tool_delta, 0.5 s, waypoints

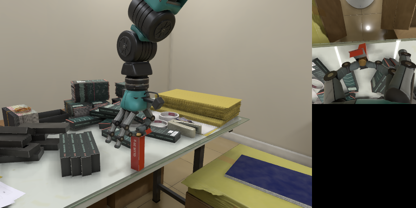R -43 236 549, 1 100 -1, -71 0 -71, 12, tips 0 -17 108, 19 76 116, 0 10 109, -19 76 116. Camera 335, 1 26 96, 100 -3 0

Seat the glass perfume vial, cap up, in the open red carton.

R500500490500500500505t500497500i500502499m500504500r500502499
